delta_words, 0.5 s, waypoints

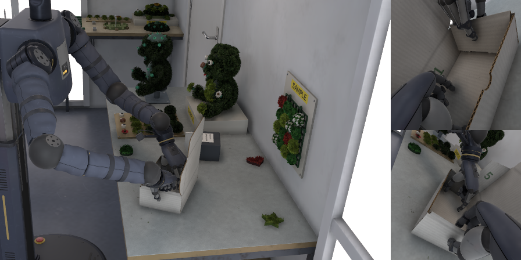R -49 983 1451, 7 98 18, 31 -20 93, 4, tips 15 36 123, 15 66 126, 7 45 66, -10 41 59, -22 41 54. L -16 1022 1609, -1 100 0, -64 0 77, 47, tips 14 -6 124, 14 -93 125, 6 -44 73, -10 -40 65, -21 -40 58. Base. Camera 1038, 3 45 89, 100 -7 0

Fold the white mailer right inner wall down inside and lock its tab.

R right 1 down 25 away 2 tipaway 0 close 3t500501499i502491497m500500497r500501497l500501497 L left 3 down 22 away 6 tipaway 1 tipleft 1t500502500i501504501m500500499r500500499l501500499 B500500500
